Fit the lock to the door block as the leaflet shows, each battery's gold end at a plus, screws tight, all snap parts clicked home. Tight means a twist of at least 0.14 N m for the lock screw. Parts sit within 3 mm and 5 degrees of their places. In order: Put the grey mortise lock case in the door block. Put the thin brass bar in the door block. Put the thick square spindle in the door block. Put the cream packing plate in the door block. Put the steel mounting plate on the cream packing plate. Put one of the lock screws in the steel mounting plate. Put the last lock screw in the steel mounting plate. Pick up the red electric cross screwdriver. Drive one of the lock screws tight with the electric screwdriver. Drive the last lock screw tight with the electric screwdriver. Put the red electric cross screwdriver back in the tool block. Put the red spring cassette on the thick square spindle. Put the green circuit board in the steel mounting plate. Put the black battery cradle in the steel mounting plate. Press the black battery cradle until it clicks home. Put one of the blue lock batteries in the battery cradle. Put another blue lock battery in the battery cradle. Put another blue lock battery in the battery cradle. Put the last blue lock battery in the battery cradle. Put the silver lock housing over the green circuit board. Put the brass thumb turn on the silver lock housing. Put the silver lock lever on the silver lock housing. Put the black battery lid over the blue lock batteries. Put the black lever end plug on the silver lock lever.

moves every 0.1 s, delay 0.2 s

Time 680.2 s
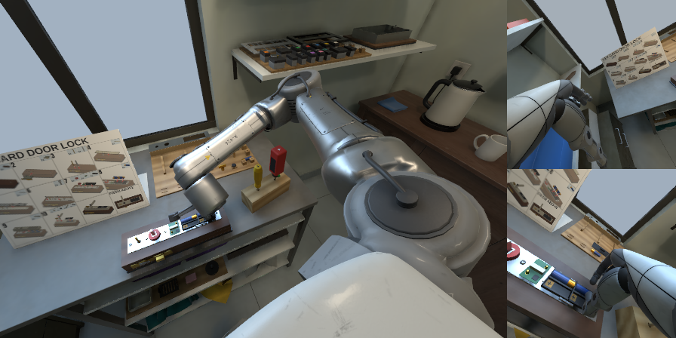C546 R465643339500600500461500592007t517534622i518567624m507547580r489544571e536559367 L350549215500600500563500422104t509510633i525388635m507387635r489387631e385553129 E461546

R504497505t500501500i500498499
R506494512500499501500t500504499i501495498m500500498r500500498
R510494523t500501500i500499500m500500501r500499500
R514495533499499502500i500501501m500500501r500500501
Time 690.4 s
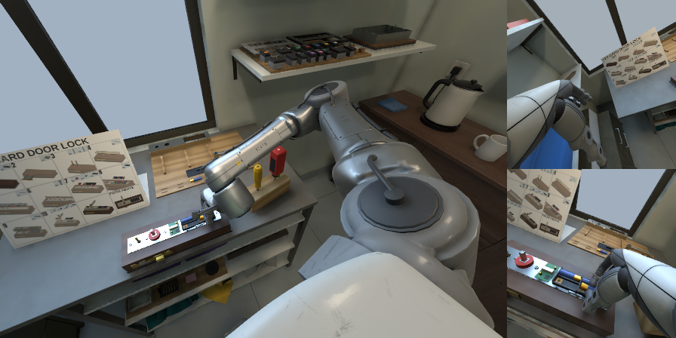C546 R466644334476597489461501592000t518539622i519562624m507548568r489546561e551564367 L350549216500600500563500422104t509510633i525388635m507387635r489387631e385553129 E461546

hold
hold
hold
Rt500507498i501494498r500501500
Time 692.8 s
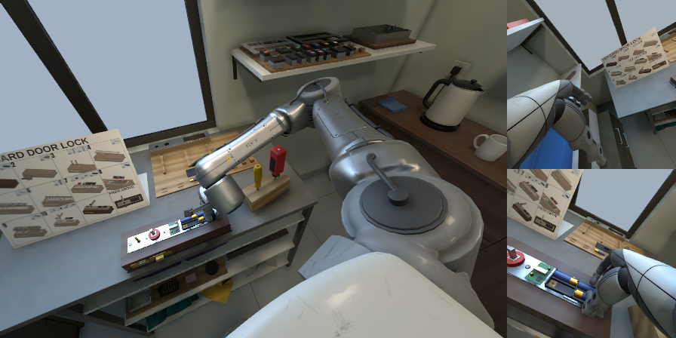C546 R465645338482598492461501592005t517536621i518567624m507547580r489544571e548562367 L350549216500600500563500422104t509510633i525388635m507387635r489387631e384553129 E461546

R502492499t500499501
hold
hold
hold
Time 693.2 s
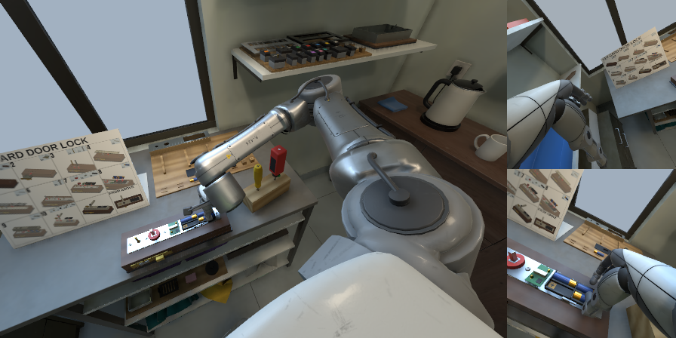C546 R465643338482598492461500592007t517534623i518567624m507547580r489544571e549561367 L350549215500600500563500422104t509510633i525388635m507387635r489387631e385553129 E461546

R500494501
R499489504
R494489515501500498500
R489493528501499497500
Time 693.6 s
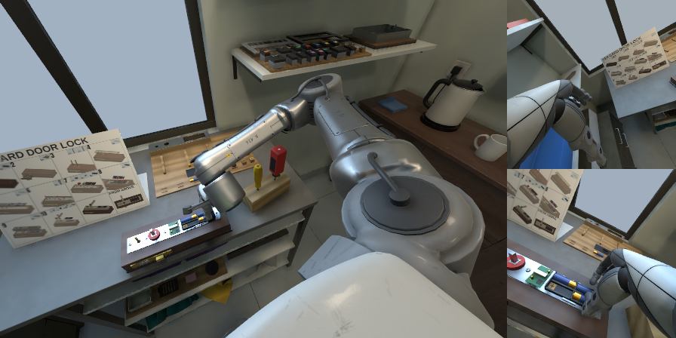C546 R465641338482598492461500592007t517534623i518567624m507547580r489544571e549559367 L350549215500600500563500422104t509510633i525388635m507387635r489387631e385553129 E461546

R485498538502499496500
R482502546502499496500
R480505548502500495500
R480507549503500495500
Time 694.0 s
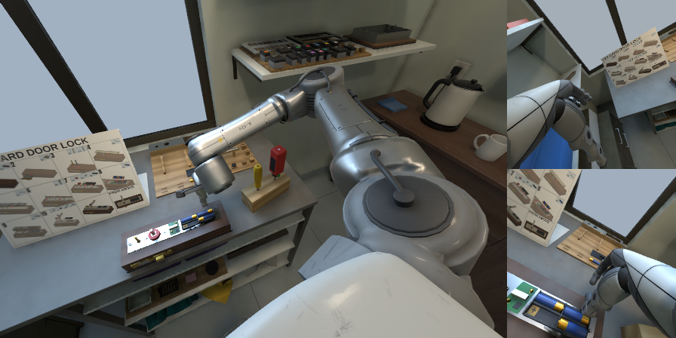C546 R458640353488599494460501592007t517534623i518567624m507547580r489544571e547555368 L350549216500600500563500422104t509510633i525388635m507387635r489387631e385553129 E461546

R481509548503499496500
R481511547503499496500
R482512545503499496500
R483514541503499497500
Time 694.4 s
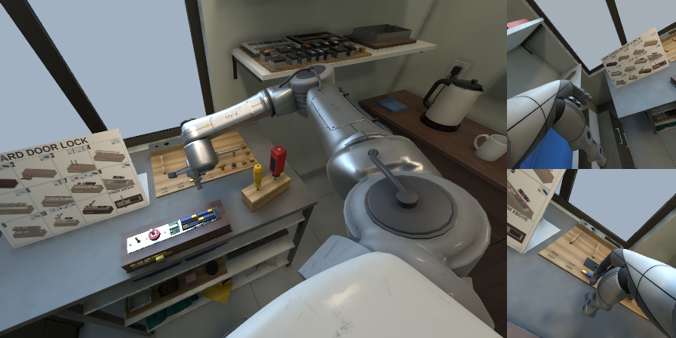C546 R450644374495600497459501591007t517534623i518567624m507547580r489544571e541555368 L350549215500600500563500422104t509510633i525388635m507387635r489387631e385553129 E461546

R487515531502500498500
R493514521502500499500
R498512510
R500510502501500500500
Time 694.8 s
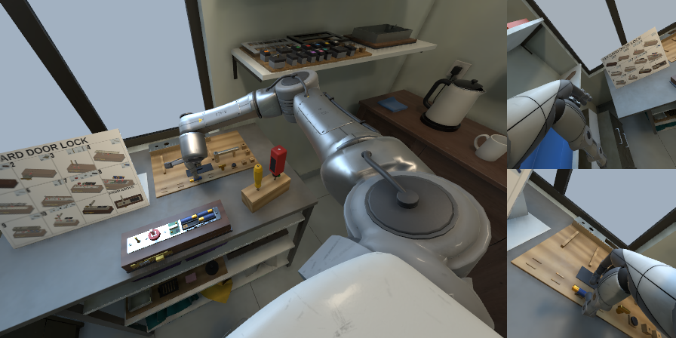C546 R444650388500600499459501591007t517534623i518567624m507547580r489544571e533559366 L350549215500600500563500422104t509510633i525388635m507387635r489387631e385553129 E461546

R501506499
hold
hold
hold
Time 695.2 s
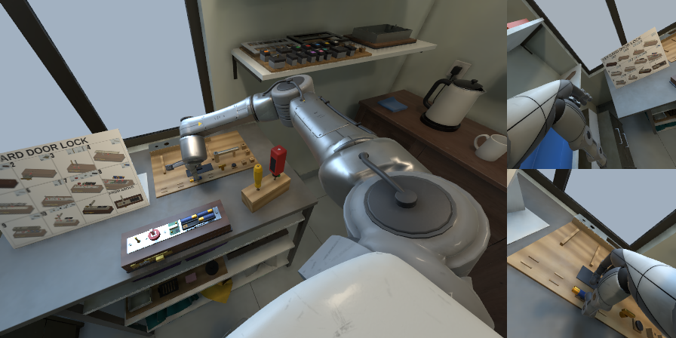C546 R444653389500600500459500591007t517534623i518567624m507547580r489544571e532561366 L350549215500600500563500422104t509510633i525388635m507387635r489387631e385553129 E461546

R502502500500501500500
R502506500500502501500
R501509500
R501511500
R501512500
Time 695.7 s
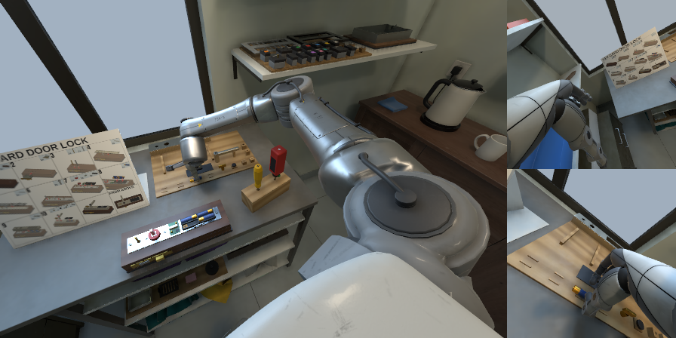C546 R444655389500600500460500592007t517534623i518567624m507547580r489544571e532563366 L350549215500600500563500422104t509510633i525388635m507387635r489387631e385553129 E461546

R501512500
R502509500
R502505499
R501502499
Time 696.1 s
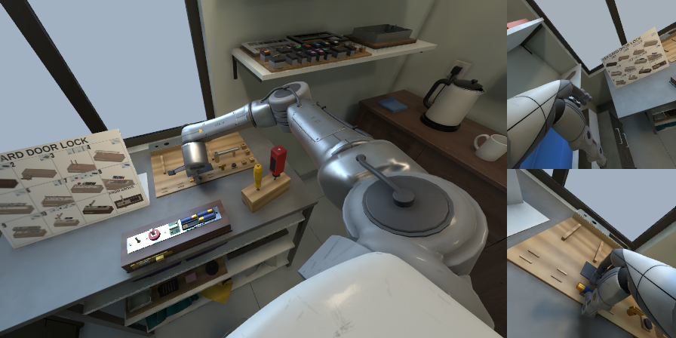C546 R444660389500600500460500592007t517534623i518567624m507547580r489544571e531566365 L350549215500600500563500422104t509510633i525388635m507387635r489387631e385553129 E461546

hold
hold
hold
Rt501504500i500496500
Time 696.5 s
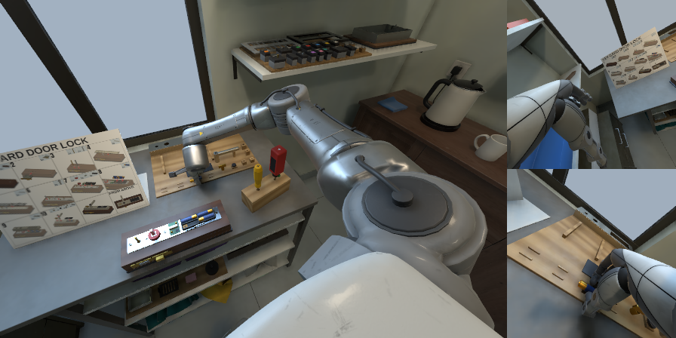C546 R444661389499600500460500592007t517534623i518567624m507547580r489544571e531566365 L350549215500600500563500422104t509510633i525388635m507387635r489387631e385553129 E461546

Rt501506500i500495500
Rt501506500i500495500
R501499500t501506500i500499500
Rt500502499i500497498
Rt500505498i501494497m500500499r500500499
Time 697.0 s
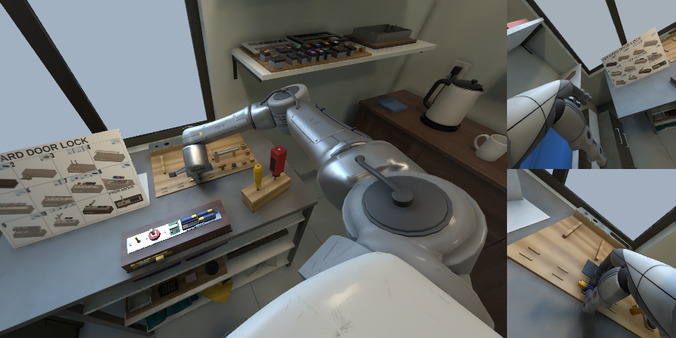C546 R444661389499600500460500592000t518539623i518564625m507547580r489544571e530566365 L350549215500600500563500422104t509510633i525388635m507387635r489387631e385553129 E461546

Rt500505497i501493497m500500497r500500497
Rt500506498m500500496
Rt501507497i501494497r500500497
Rt501508497i501493497m500500497r500500497
